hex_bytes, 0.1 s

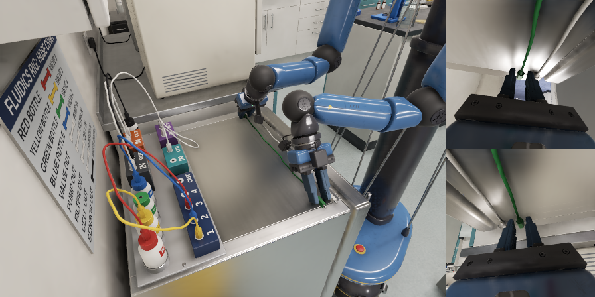R 46 499 842, -20 82 54, -94 0 -35, 23. L 201 499 432, 20 82 -54, 94 0 34, 23. Base. Camera 517, -4 62 79, 100 7 0

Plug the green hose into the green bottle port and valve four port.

800800800800800800FEC800800800800800800FF5800800800
